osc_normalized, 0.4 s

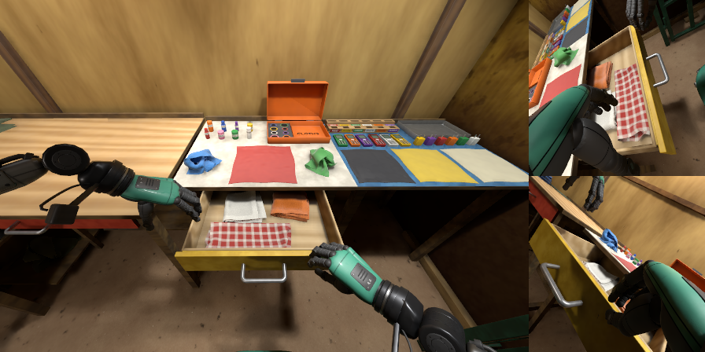R 343 -128 800, 43 39 -82, 60 56 58, 10, tips 15 35 124, 21 59 126, 4 59 125, -13 60 122, -27 62 109. L 414 222 895, -1 2 -100, -30 95 2, 91, tips 15 6 124, 21 -100 126, 4 -99 126, -13 -100 122, -27 -98 106. Base. Head 0 32. Camera 164 0 1261, 75 0 -66, 0 -100 0

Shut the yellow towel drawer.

[-0.040, 0.060, -0.226, 0.054, -0.075, -0.184, 0.79, 0.000, 0.000, 0.000, 0.000, 0.000, 0.000, 0.000, 0.000, 0.000, 0.000, 0.000, 0.000, 0.000, 0.000, 0.000, -0.058, 0.038, 0.042, -0.045, -0.013, 0.038, -1.00, 0.000, 0.025, -0.006, 0.000, -0.025, -0.006, 0.000, -0.031, 0.000, 0.000, -0.026, 0.001, 0.000, -0.028, -0.018, 0.000, 0.000, 0.000, 0.000, 0.000]
